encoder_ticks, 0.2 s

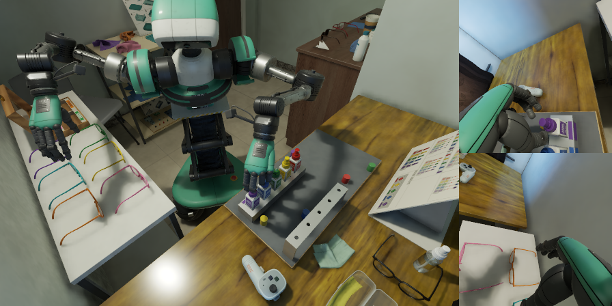R joints 56 119 -20 119 110 -63 18, 443 -398 277, 0 0 -100, 100 0 0, 96, tips 15 -12 123, 21 106 124, 4 106 125, -13 107 122, -28 104 102. L joints 99 41 -69 94 72 -72 23, 629 100 164, 0 0 -100, -87 49 0, 32, tips 15 -22 125, 23 -73 126, 6 -64 122, -10 -40 63, -21 -39 59. Torso joints 133. Base. Camera 1035 -27 706, -70 11 -70, 21 98 -5
2689,3407,1825,3404,3305,1327,2256,96,15,-12,123,21,106,124,4,106,125,-13,107,122,-28,104,102,3177,2516,1262,3123,2865,1224,2306,32,15,-22,125,23,-73,126,6,-64,122,-10,-40,63,-21,-39,59,133,0,0,2048

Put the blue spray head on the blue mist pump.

2689,3407,1825,3404,3305,1327,2256,96,15,-12,123,21,106,124,4,106,125,-13,107,122,-28,104,102,3177,2516,1262,3122,2865,1224,2306,62,15,8,124,16,-103,124,6,-44,83,-10,-40,65,-21,-39,59,133,0,0,2048
